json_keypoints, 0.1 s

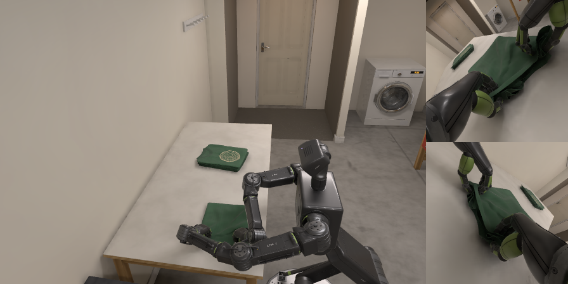R 378 99 18, 9 -11 -99, 62 -77 15, 21, tips 16 36 120, 21 69 124, 4 75 124, -12 76 122, -28 78 110. L 551 97 20, -6 -14 -99, 34 93 -15, 14, tips 17 -41 119, 20 -67 124, 4 -73 124, -12 -76 122, -27 -77 109. Base. Camera 245 1114 1201, 19 -85 -49, -98 -19 -6
{"right": {"points": [366.6, 112.6, 137.2, 365.1, 115.1, 15.4, 390.7, 83.0, 21.5], "thumb": [16.3, 35.6, 120.4], "index": [20.5, 68.6, 123.5], "middle": [3.8, 75.5, 124.0], "ring": [-12.2, 76.3, 121.6], "little": [-27.7, 78.1, 109.5]}, "left": {"points": [558.7, 113.6, 138.2, 557.2, 112.8, 17.0, 545.4, 81.0, 22.2], "thumb": [17.3, -40.7, 119.2], "index": [20.5, -67.0, 123.6], "middle": [3.8, -73.1, 123.9], "ring": [-12.4, -75.5, 121.9], "little": [-27.1, -77.4, 109.3]}, "base": [0.0, 0.0, 0.000]}

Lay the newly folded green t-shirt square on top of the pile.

{"right": {"points": [368.1, 110.9, 137.3, 372.7, 105.7, 17.0, 386.1, 89.0, 20.1], "thumb": [16.9, 44.9, 118.4], "index": [20.6, 60.8, 122.6], "middle": [3.8, 67.6, 123.2], "ring": [-12.2, 68.1, 121.6], "little": [-27.7, 70.4, 109.5]}, "left": {"points": [557.9, 111.8, 137.3, 554.5, 106.0, 16.9, 546.5, 84.2, 20.5], "thumb": [16.6, -43.5, 118.5], "index": [20.0, -60.0, 121.9], "middle": [3.8, -66.1, 123.0], "ring": [-12.4, -67.6, 121.9], "little": [-27.1, -69.4, 109.3]}, "base": [0.1, 0.0, 0.001]}
